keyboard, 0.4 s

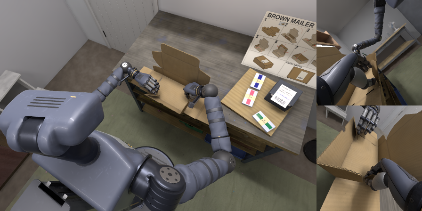R 86 903 470, 1 100 4, -66 -2 75, 0, tips 13 39 123, 21 51 126, 4 53 124, -13 53 121, -28 53 109. L -124 882 506, 58 71 -39, -52 69 50, 34, tips 15 -22 125, 21 -71 126, 4 -71 125, -13 -72 122, -27 -74 109. Base. Camera 1722, -10 90 42, 99 11 0

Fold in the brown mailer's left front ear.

L> d1 f1 s4 e1 index 0 1 0
